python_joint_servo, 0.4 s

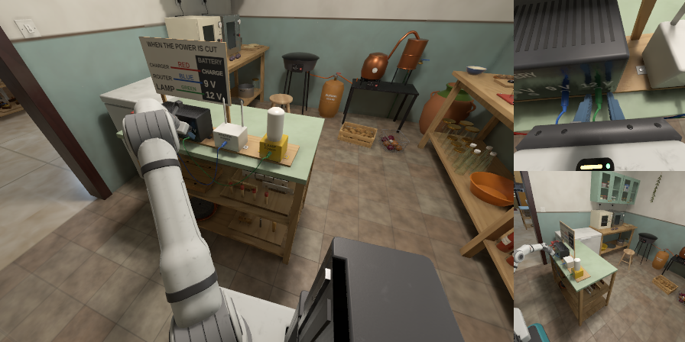R joints 50 46 64 -39 47 69, 473 -660 881, -8 -63 -77, -99 14 -1, 28. Torso joints 328. Base. Head -75 40. Camera -54 68 1369, 20 -74 -64, -97 -26 0
arm.servo_j([0.879, 0.805, 1.122, -0.679, 0.827, 1.210])
arm.gripper.move(0.028)
torso.move(0.328)
base.move(0.000, 0.000, 0.000)
head.move(-1.308, 0.700)

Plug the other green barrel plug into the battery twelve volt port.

arm.servo_j([0.861, 0.763, 1.150, -0.675, 0.850, 1.214])
head.move(-1.305, 0.699)
